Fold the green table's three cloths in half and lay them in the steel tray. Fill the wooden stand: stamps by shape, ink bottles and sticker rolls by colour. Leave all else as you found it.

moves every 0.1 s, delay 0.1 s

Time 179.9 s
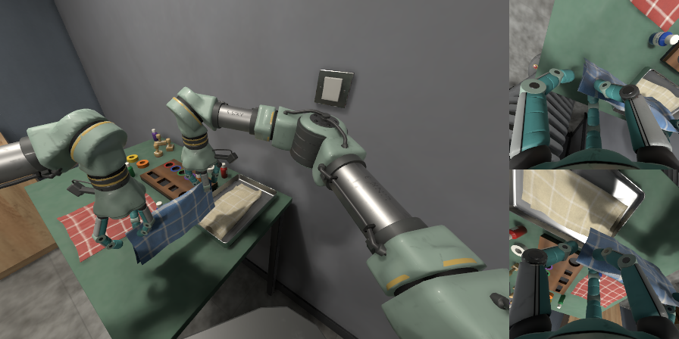C535 R466598367498599511439507421019t500465646i507502645m491504646e534547337 L434598327494600504461494592023t500508646i535479646m493494646e386545278 E481535

R521499537505500501500 L522500537502500503500
R520499537505500501500 L522499537502500502500
R521500537505500501500 L522500537503500502500
R521500538505500501500 L521500537503500503500
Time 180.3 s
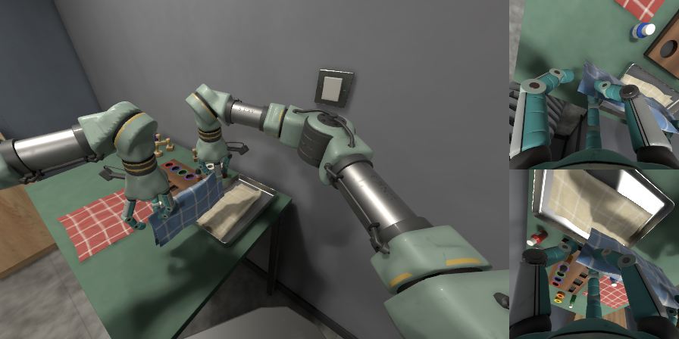C535 R472598378497599516439510421019t500465646i507502645m491504646e536547337 L440599338491599505462491592023t500508646i535479646m493494646e394544285 E481535

R521500538504500502500 L521500537
R520499537504500502500 L521500537502500503500
R520499537505500501500 L521500537502500503500
R520500537505500501500 L521500537502500503500
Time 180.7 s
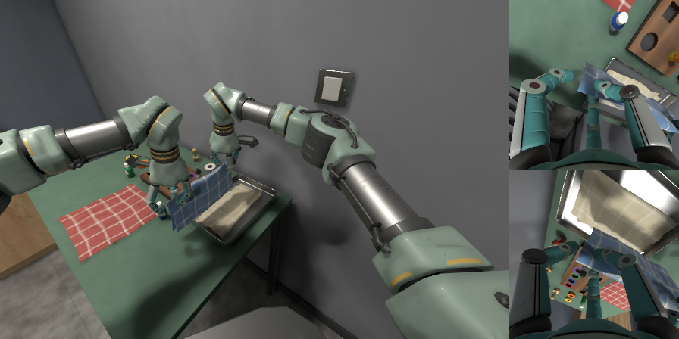C535 R479598393495598521439513422019t500465646i507502645m491504646e538548338 L448599353487599508462488592023t500508646i535479646m493494646e409543295 E481535

R519500535505500501500 L520499535503500502500
R517500530504500501500 L518499531
R514499524504500501500 L514500524502500502500
R510499517 L510499517
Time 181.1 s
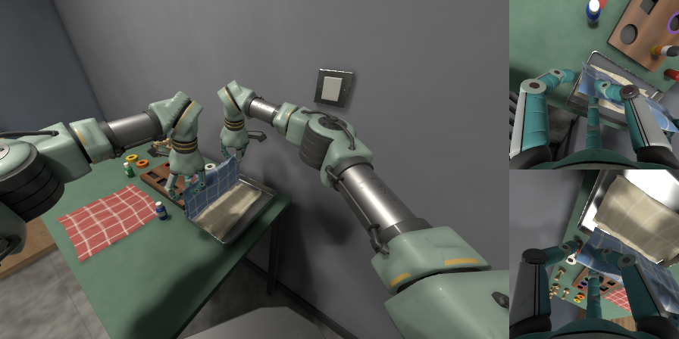C535 R485599404494597525439516422019t500465646i507502645m491504646e537549337 L454599364485598510462485591023t500508646i535479646m493494646e423543300 E481535

R506498510 L506499510
hold
hold
R500498498 L500499499501500500500
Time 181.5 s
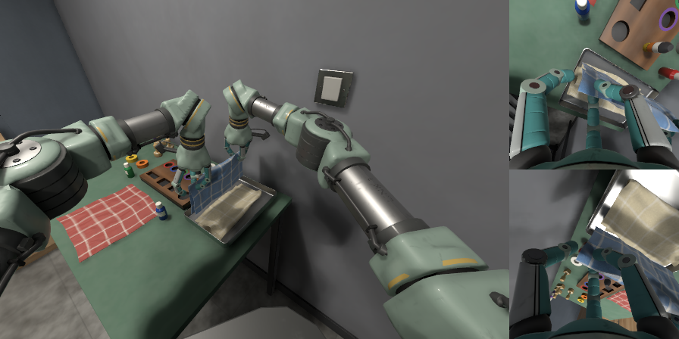C535 R486599407493596526439517423019t500465646i507502645m491504646e536550337 L456600367484598510462485591023t500508646i535479646m493494646e427544301 E481535

hold
hold
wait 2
R500499497 L498499497
R499499496
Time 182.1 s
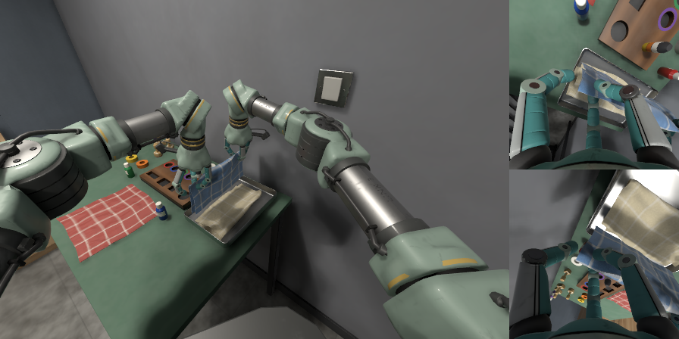C535 R486599407493596527439517423019t500465646i507502645m491504646e535550337 L456600367484598511462484591023t500508646i535479646m493494646e427544301 E481535

hold
hold
hold
hold
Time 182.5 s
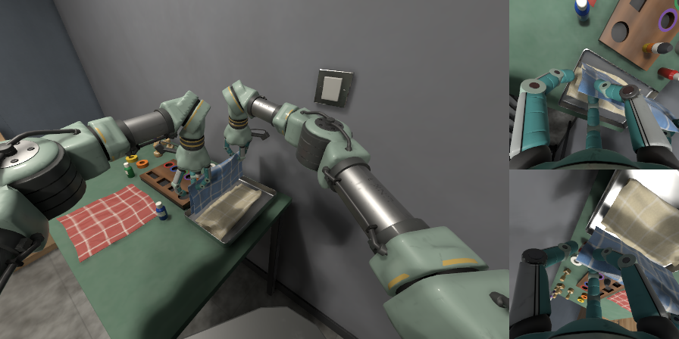C535 R486599407493596527439517423019t500465646i507502645m491504646e536550337 L456600367484598511462484591023t500508646i535479646m493494646e427544301 E481535

hold
R500502497 L500502498
R501507497 L500506498
R502510497 L501509497
R502511497499500500500 L501510497
R502511497 L502510497
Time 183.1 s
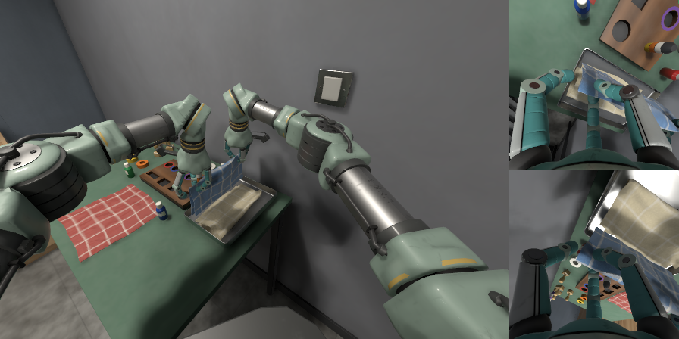C535 R487601407493596526439517423019t500465646i507502645m491504646e537551338 L456602367484598511463484591023t500508646i535479646m493494646e426545301 E481535

R503512496 L503510497
R503511495 L503510496
R504510495 L504510496
R505510495 L504510495
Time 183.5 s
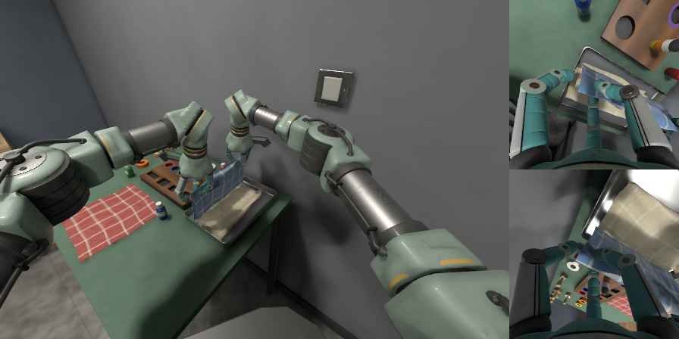C535 R488606406493596526439516423019t500465646i507502645m491504646e539554338 L457606366484598511462484591023t500508646i535479646m493494646e426548301 E481535

R506510494 L505510495
R506511494 L506511494
R507511493 L507511494
R508511493499500500500 L508512493
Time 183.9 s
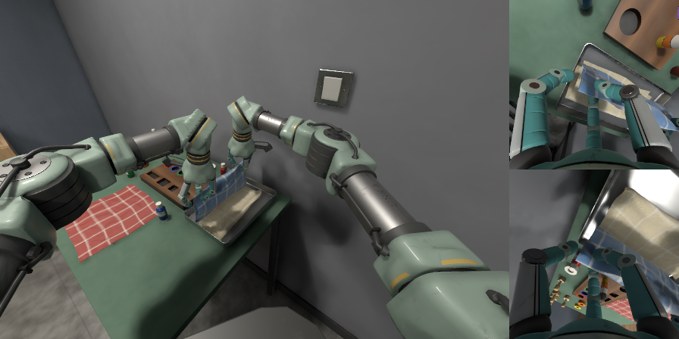C535 R489610405493596526439516423019t500465646i507502645m491504646e542556339 L459610365484598511462484591023t500508646i535479646m493494646e426550301 E481535

R509512492 L508513492
R510513491 L509514491500500501500
R511515490 L510515490
R512514489 L512514489
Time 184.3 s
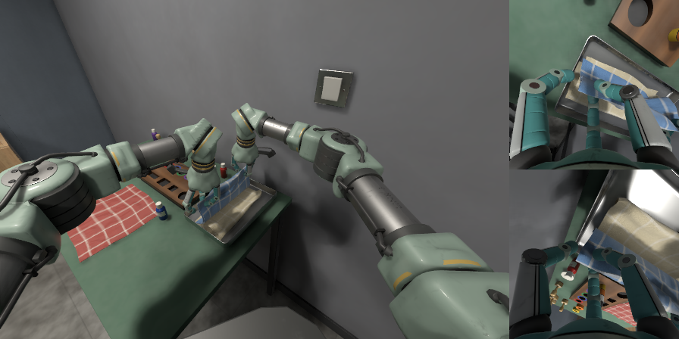C535 R492615403493597525439516422019t500465646i507502645m491504646e547558339 L461615363483598511462484591023t500508646i535479646m493494646e426553302 E481535

R512514489499500499500e513514500 L512514489500500501500e504509501
R512512489 L512512489e507512503
R511511489 L511511489
R511510490 L510510490
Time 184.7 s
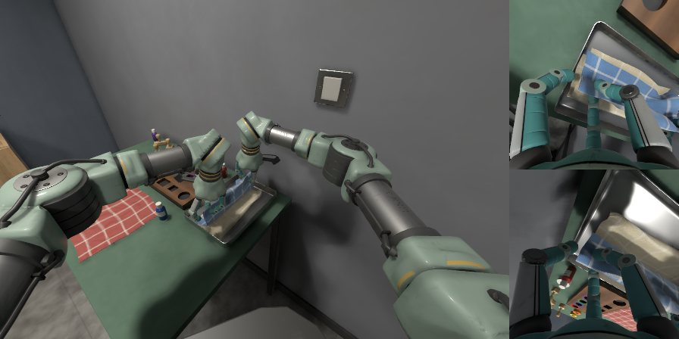C535 R496619400494597524439515422019t500465646i507502645m491504646e553562339 L466619360482598511463483591023t500508646i535479646m493494646e427555302 E481535

R510508490 L509508491
R509506491 L509507491499500500500
R509506491 L509506491
R509505492 L509505492
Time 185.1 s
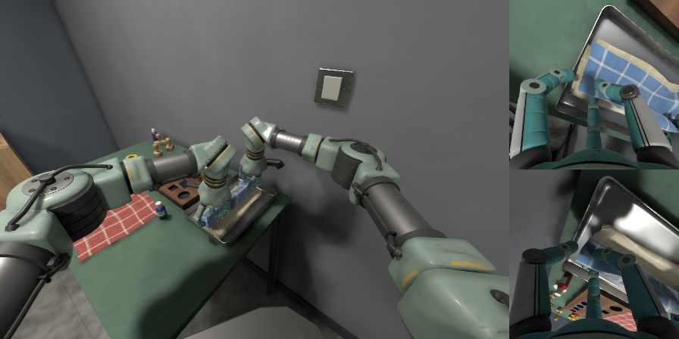C535 R500623397494597524439515422019t500465646i507502645m491504646e559565339 L469623357482598510463484591023t500508646i535479646m493494646e428558303 E481535

R508505492500500499500 L508505492
R508504492 L508504492500500501500
R508504492 L507504492
R508502493 L507502493
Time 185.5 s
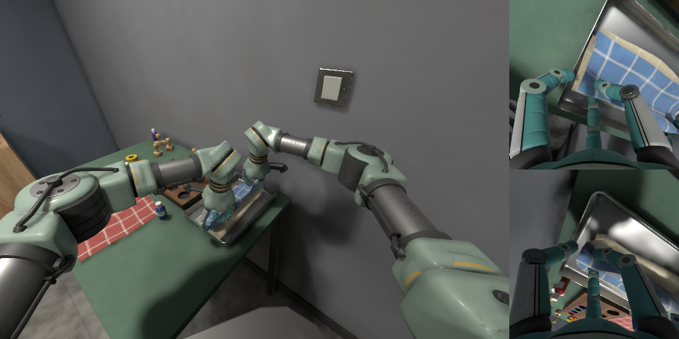C535 R503624395495597524439516422019t500465646i507502645m491504646e562566338 L472624355482598510463484592023t500508646i535479646m493494646e429559303 E481535

R507501493 L507501493
L505500495
hold
hold
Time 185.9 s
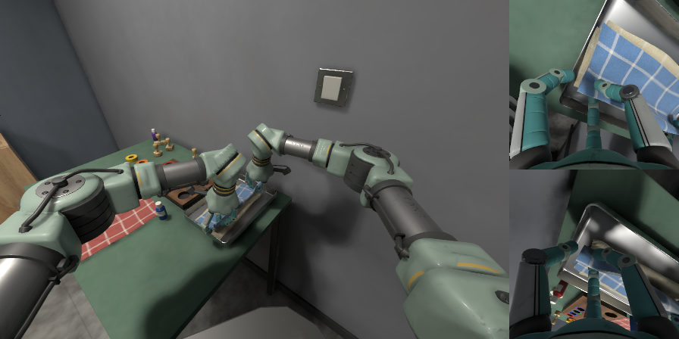C535 R505625393495597524439516422019t500465646i507502645m491504646e565566338 L474625353481598510463484591023t500508646i535479646m493494646e430560303 E481535

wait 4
R499498499
hold
hold
hold
R500498499t500508500i513509501m490507500 Lt500510500i485509500m489495500
R501498498499500499500t500500501i530520500m473517499 L500499498499500499500t500525499i491506500m477489500
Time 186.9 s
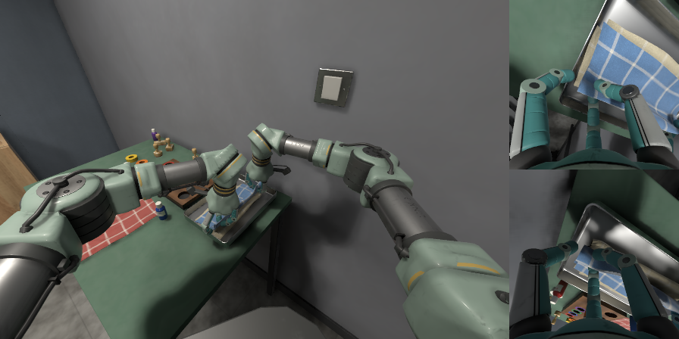C535 R505625393495597524439516422019t500466646i508503645m490505646e565566338 L474625353481598509463484591023t500510646i533481647m492494646e430560303 E481535

Rt500496500i534522499m469519498 L501499497t500536498i501500500m468484499
R501498497499500499500i519511500m482511500 L501499497499500498500t500525500i509495500m478488500
R502499497499500498500i505502501m495503501 L501498497499500498500t500511501i508495500m490494501
R502498497498500498500i497498501 L502498497498500497500t500501501m498498501
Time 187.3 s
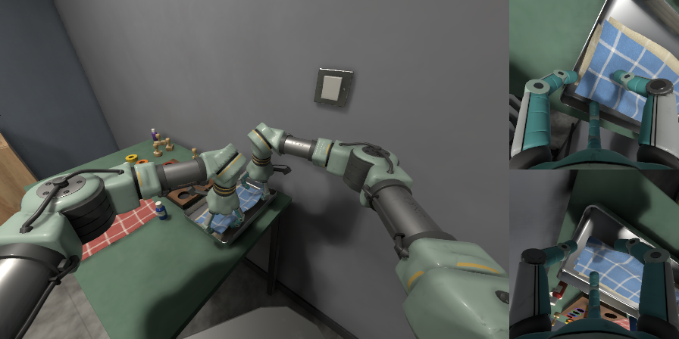C535 R505625393496597522439516422064t500462646i536521646m465521646e565566338 L475625353483598508463486592066t500542646i534481647m464480646e430560303 E481535

R503498496498500498500 L502498496498500497500
R503498496498500498500 L502498496498500497500t500499500
R503498496498501498500m501499500 L502498496498500497500
R502497496499501498500 L502498496498500496500
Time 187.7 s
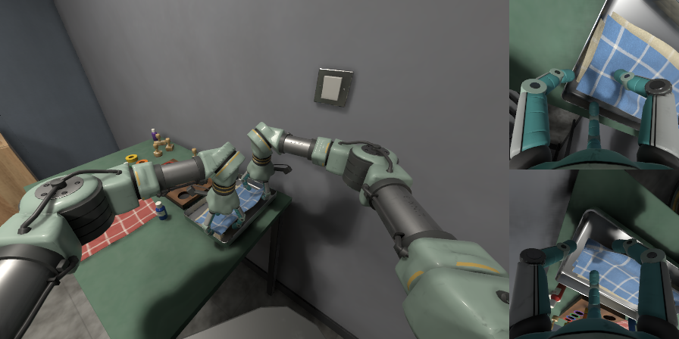C535 R507625392498598520440515422061t500462646i533519646m466520647e564565338 L476625352486599506462489592066t500541646i535480647m464479647e430560303 E481535

R501496497499500498500 L502497497
R501494497 L501494497499499498500
R500491497499499499500 L501491497499499498500
R500487497 L501488497
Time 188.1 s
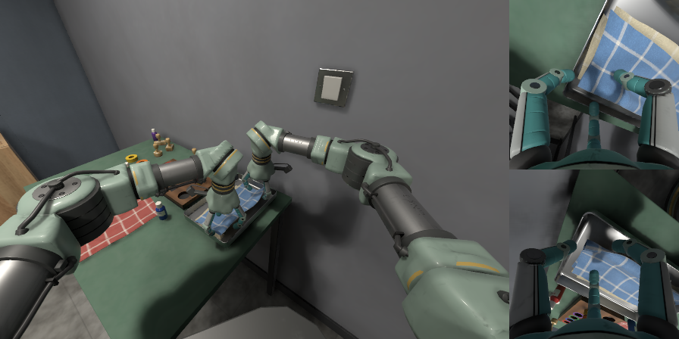C535 R507624391500598519440515422060t500462646i533519646m467519647e564564338 L477624351489599504461492592066t500541646i535480647m464479647e429560303 E481535

R500484497499499499500 L500485498
R499482497 L500483498499499499500
R499481497 L500481498
R498480496499499499500 L500481497499499498500
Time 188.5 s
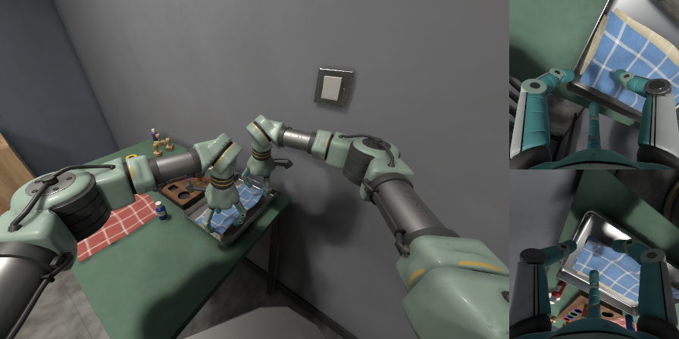C535 R507619391501598518441515421060t500462646i533519646m467519647e564560338 L477619351490599503460494592066t500541646i535480647m464479647e429557303 E481535

R494478496499497499500 L498479494499498498500
R490476494498495499500 L493477491498495498500
R483473493497494499500 L487474486498494499500
R477472491497494498500 L482473482497493499500
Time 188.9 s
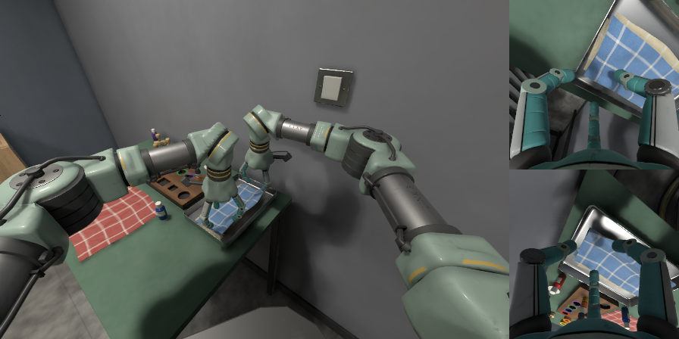C535 R504612390501599516444514418060t500462646i533519646m467519647e561555338 L475612348492600501456496590066t500541646i535480647m464479647e426553302 E481535

R472474491497493498500 L479475479497493499500
R470478490497493498500 L478479477497493499500
R470484491497493499500 L478485477498493499500
R470489491497493499500 L478489478499492499500
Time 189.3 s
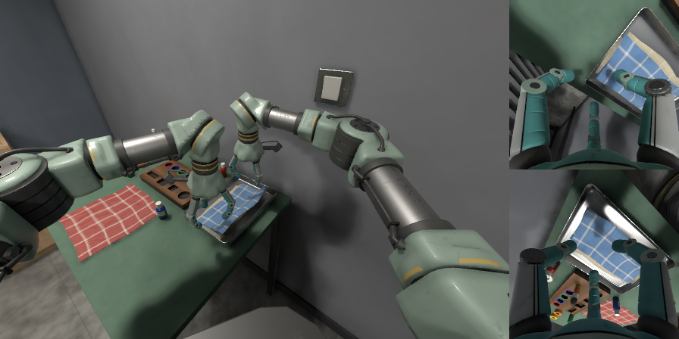C535 R495604387502599512451512413060t500462646i533519646m467519647e551550339 L468605342494600497449499586066t500541646i535480647m464479647e417549299 E481535

R469493492498493499500 L477493480499492499500
R468494492498493499500 L476494480499492499500e473506489
R466495492498492499500 L475495480499492499500e471508487
R465495493498492500500 L474496479500492498500e471506486
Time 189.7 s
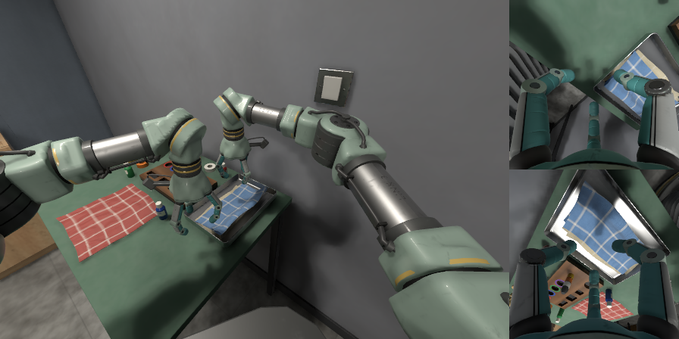C535 R484603385502600510459510409060t500462646i533519646m467519647e541548338 L461603335495600496441500581066t500541646i535480647m464479647e408549295 E481535

R463496493498492500500 L473496479500493498500e470505484
R462496493497492500500 L472497479499493499500
R460497493497492499500 L472497479499493499500
R461497493498493499500 L473497480499493499500
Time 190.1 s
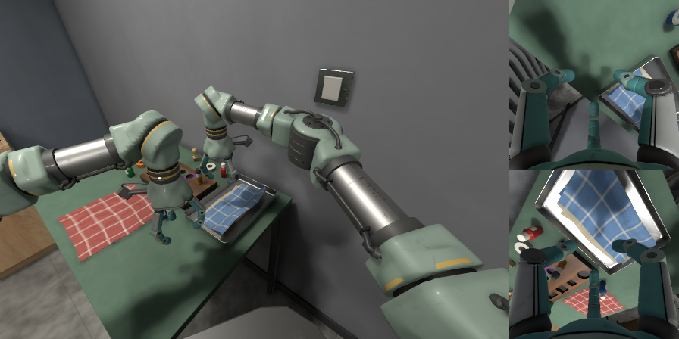C535 R472602383502600506468506406060t500462646i533519646m467519647e526547335 L452603329497600495435502576066t500541646i535480647m464479647e398551289 E481535

R472498494 L480498485499494499500
hold
R497499498
hold
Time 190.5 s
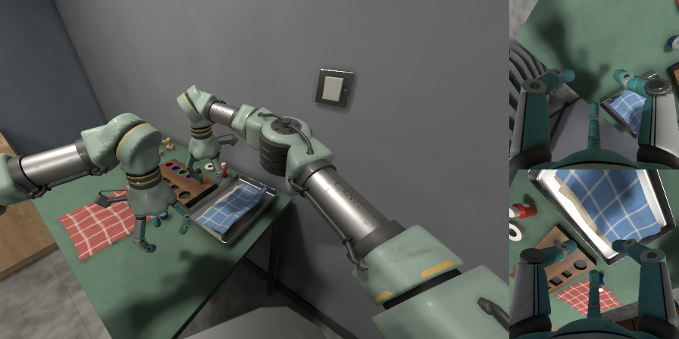C535 R465602383502600505471506404060t500462646i533519646m467519647e516548331 L447602325499600494431503572066t500541646i535480647m464479647e393551286 E481535

hold
hold
hold
hold
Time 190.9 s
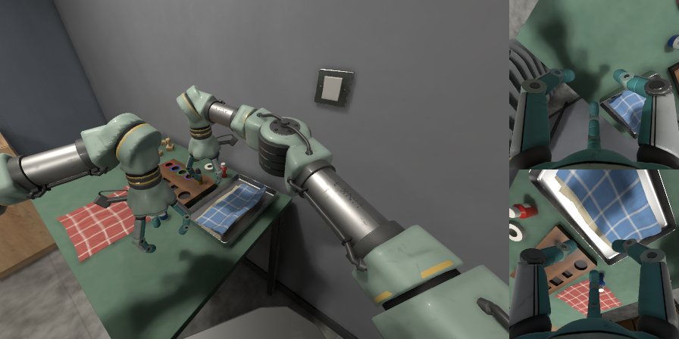C535 R464602383502600505471506404060t500462646i533519646m467519647e515548331 L447602325498600494431503572066t500541646i535480647m464479647e393551286 E481535

R503499497 L501499500
hold
hold
hold
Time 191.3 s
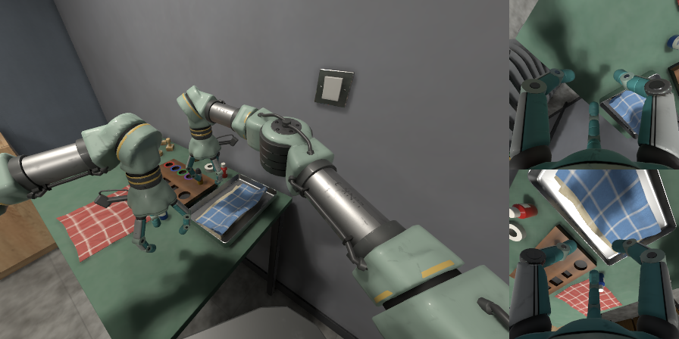C535 R465602382502600506471506404060t500462646i533519646m467519647e516548331 L447602326498600494431503572066t500541646i535480647m464479647e393551286 E481535

hold
B499503499
B496512496
R501499497 B493524491
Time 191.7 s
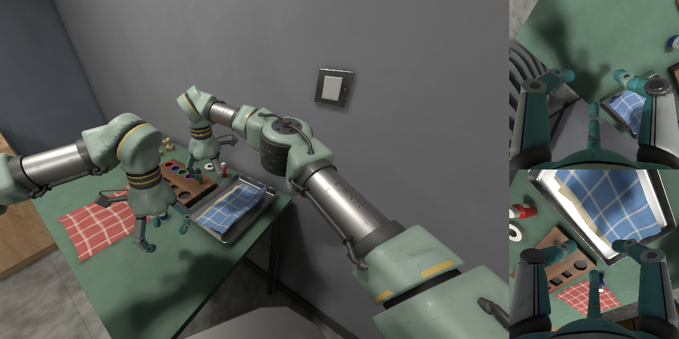C535 R464602382502600505471505404060t500462646i533519646m467519647e515548331 L446603325498600494431503572066t500541646i535480647m464479647e392551285 E481535

B489535486
L496498496 B486545482
B484554480
B482560478
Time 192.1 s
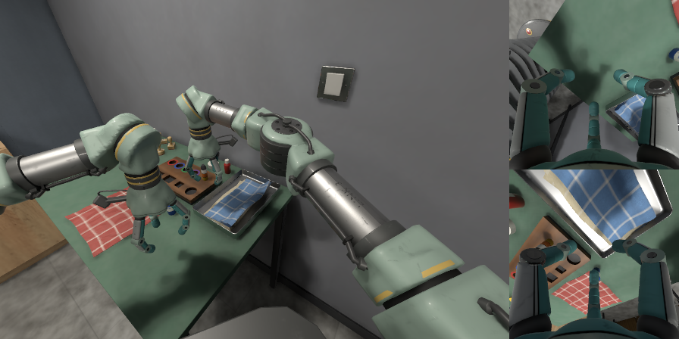C535 R464602382502600505471506404060t500462646i533519646m467519647e517548333 L446602325498600494431503572066t500541646i535480647m464479647e394551286 E481535

B481562476
B482561476
B483558477
B484553480
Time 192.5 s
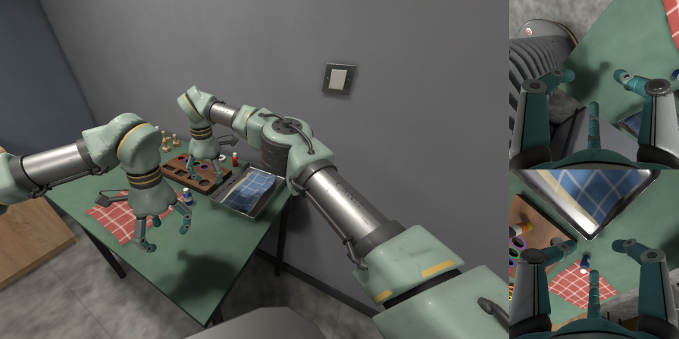C535 R465602383502600506471506404060t500462646i533519646m467519647e517548332 L447602326499600494431503572066t500541646i535480647m464479647e393551286 E481535

B486545482
B489535486
B493524491
B497512496
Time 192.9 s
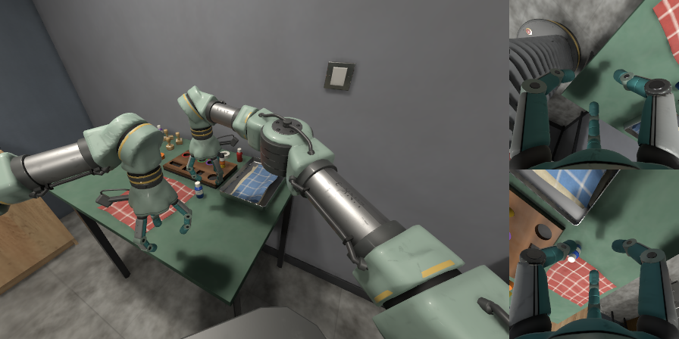C535 R465602383502600506471506404060t500462646i533519646m467519647e518548333 L448602326499600494431503572066t500541646i535480647m464479647e395551288 E481535

B501506498
B506509496
B513518493
B519527489
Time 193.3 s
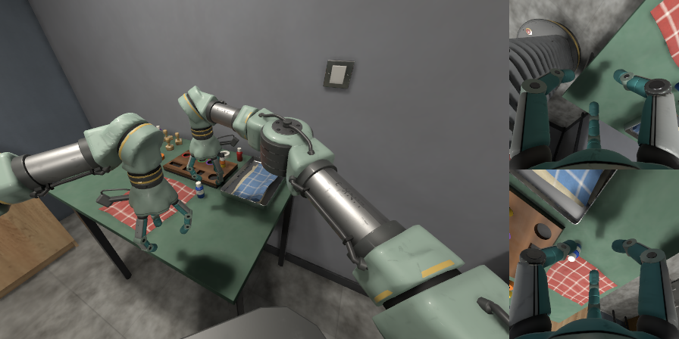C535 R464602383501600505471506404060t500462646i533519646m467519647e513548332 L446602326498600494431503572066t500541646i535480647m464479647e391551286 E481535

B525536487
B529543484
B533548482
B536551480
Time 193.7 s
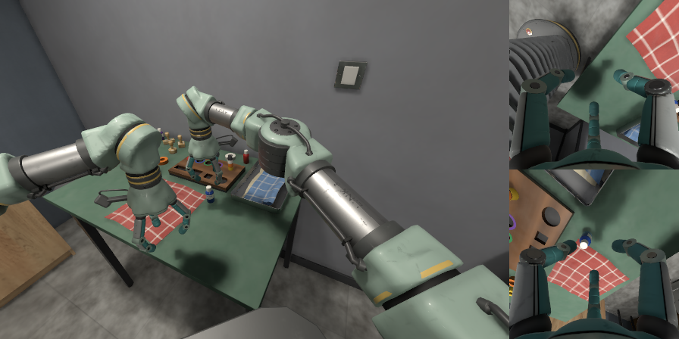C535 R465602383502600505471506404060t500462646i533519646m467519647e516548332 L447603326499600494431503572066t500541646i535480647m464479647e393551286 E481535

B539553479
B539555479
B539555479
B538553480
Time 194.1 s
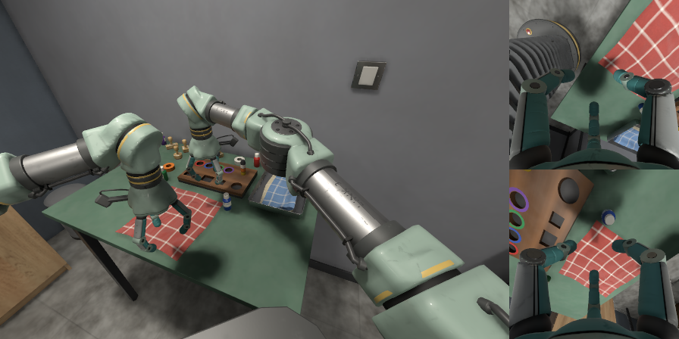C535 R465602382502600505471506404060t500462646i533519646m467519647e519548330 L447603326498600494431503572066t500541646i535480647m464479647e396551284 E481535

B535550481
B532546482
B528540484
B523532488
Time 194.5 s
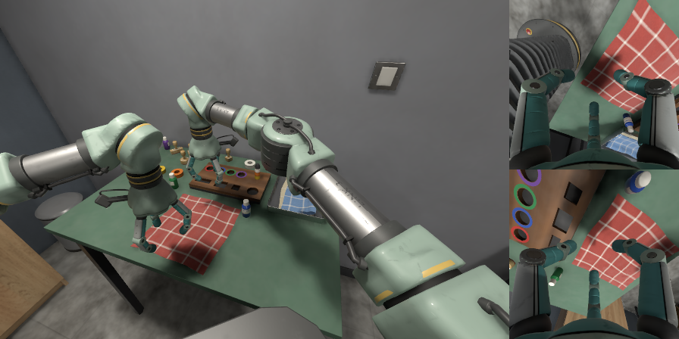C535 R465602382502600506471506404060t500462646i533519646m467519647e518548332 L447602325499600494431503572066t500541646i535480647m464479647e394551286 E481535

B517524491
B511516494
B505508497
hold
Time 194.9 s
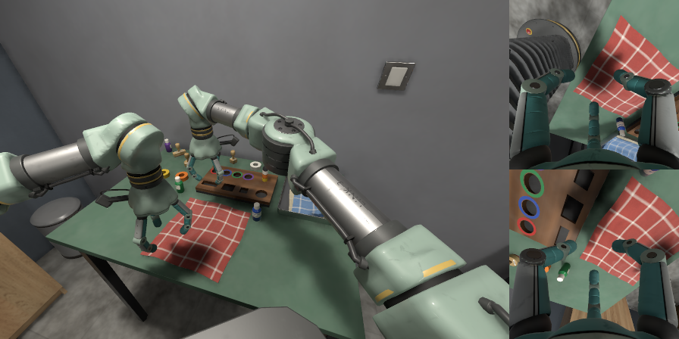C535 R466602382502600505471506404060t500462646i533519646m467519647e518547331 L448602325499600494431503572066t500541646i535480647m464479647e394551286 E481535

hold
hold
hold
hold
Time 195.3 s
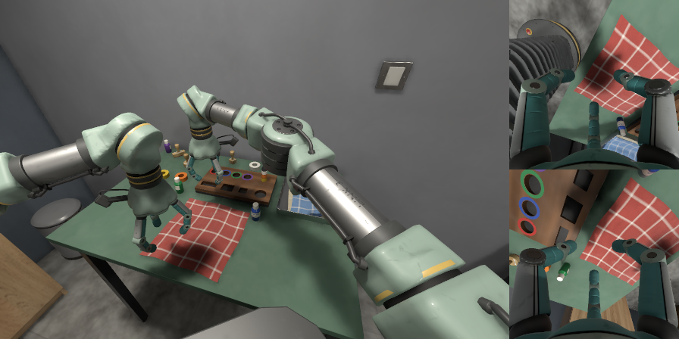C535 R465602382502600506471506404060t500462646i533519646m467519647e516548332 L447602326498600494431503572066t500541646i535480647m464479647e393551286 E481535

hold
hold
hold
hold
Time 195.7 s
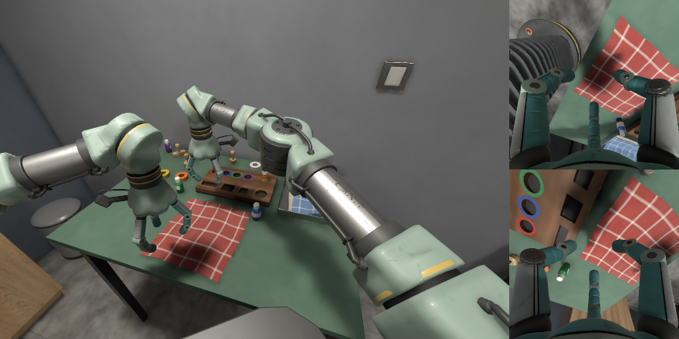C535 R465602382502600505471506404060t500462646i533519646m467519647e516548332 L447602326498600494431503572066t500541646i535480647m464479647e393551286 E481535

hold
Rt500493500
Rt500476500
Rt500482501
Rt500477498
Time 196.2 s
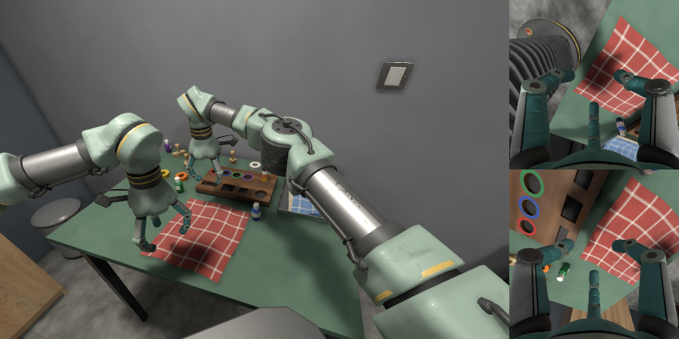C535 R465602382502600505471506404070t500448647i533519646m467519647e516548332 L447602326498600494431503572066t500541646i535480647m464479647e393551286 E481535

Rt500476495
Rt500477494
Rt500483495
Rt500489497
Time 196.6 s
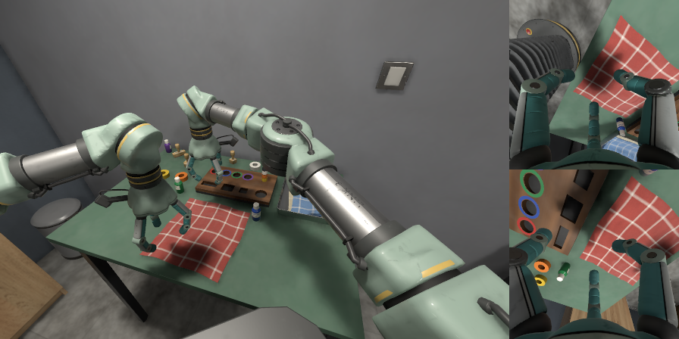C535 R465602382502600506471506404088t500421642i533519646m467519647e516548332 L447602326498600494431503572066t500541646i535480647m464479647e393551286 E481535

Rt500493498
Rt500494499
Rt500494498
Rt500494498
